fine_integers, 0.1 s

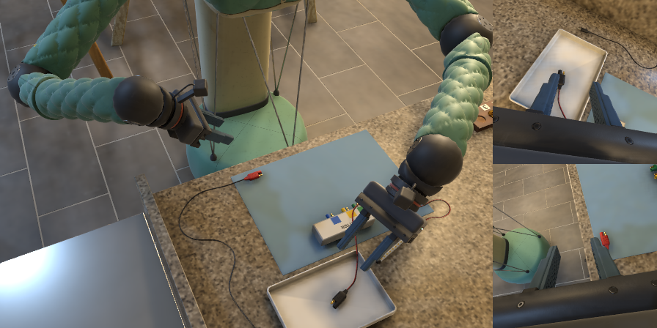R 631 -299 928, -3 74 -68, 100 4 0, 44. L 974 -168 906, 26 -72 -64, -94 -34 0, 44. Camera 1263 -487 1637, -58 22 -78, 35 94 1
63097,-29873,92800,-16876,-17640,-7395,4383,97355,-16846,90597,20246,-14246,9452,4384

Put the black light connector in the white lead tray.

63108,-29880,92778,-16877,-17636,-7388,4383,95123,-15198,92431,20223,-14252,9394,4384
